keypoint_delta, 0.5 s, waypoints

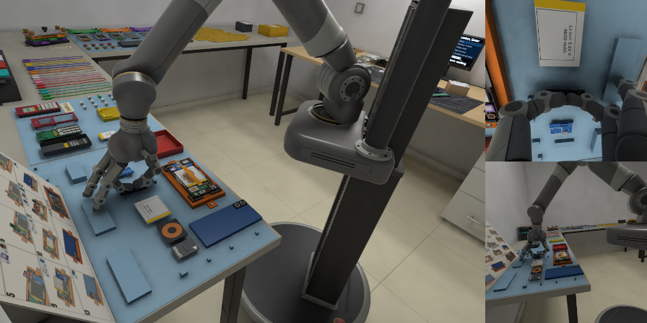R -236 517 595, -10 99 -7, -78 -12 -61, 0, tips 0 -12 158, 30 94 176, 0 9 161, -30 99 175. Base. Camera 534, 6 56 83, 99 -10 0

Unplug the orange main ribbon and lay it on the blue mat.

R500489500510501509490499492t500493500i500518490m500509500r500514491 B500500500
